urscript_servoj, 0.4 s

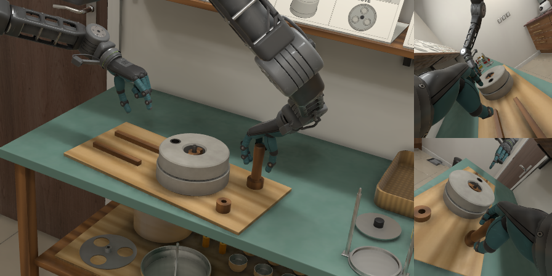R joints 18 46 -52 71 98 -50 -94, 405 -283 78, 1 1 -100, 7 100 1, 47, tips 15 16 124, 24 77 126, 7 79 125, -10 40 66. L joints 0 30 -36 88 93 -54 -92, 337 62 142, 0 -42 -91, -2 91 -42, 41, tips 15 -9 124, 15 -85 125, 6 -44 74, -10 -40 66. Torso joints 628. Base. Camera -950 -1010 927, 74 49 -46, 58 -81 8
servoj([0.3184, 0.8027, -0.9067, 1.2464, 1.7146, -0.8772, -1.6420]) # right
rq_move(130) # right
set_thumb([0.015, 0.016, 0.124]) # right
set_index([0.024, 0.077, 0.126]) # right
set_middle([0.007, 0.079, 0.125]) # right
set_ring([-0.010, 0.040, 0.066]) # right
servoj([0.0008, 0.5228, -0.6199, 1.5429, 1.6309, -0.9442, -1.6122]) # left
rq_move(147) # left
set_thumb([0.015, -0.009, 0.124]) # left
set_index([0.015, -0.085, 0.125]) # left
set_middle([0.006, -0.044, 0.074]) # left
set_ring([-0.010, -0.040, 0.066]) # left
set_torso([0.628])
set_base([0.000, 0.000, 0.0000])

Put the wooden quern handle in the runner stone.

servoj([0.3191, 0.7464, -0.9023, 1.1530, 1.7193, -0.8750, -1.7057]) # right
rq_move(157) # right
set_thumb([0.015, 0.020, 0.124]) # right
set_index([0.024, 0.073, 0.126]) # right
set_middle([0.006, 0.074, 0.125]) # right
set_ring([-0.010, 0.041, 0.066]) # right
servoj([0.0008, 0.5222, -0.6199, 1.5422, 1.6316, -0.9444, -1.6130]) # left
set_thumb([0.015, -0.008, 0.124]) # left
set_base([0.000, 0.000, 0.0002])
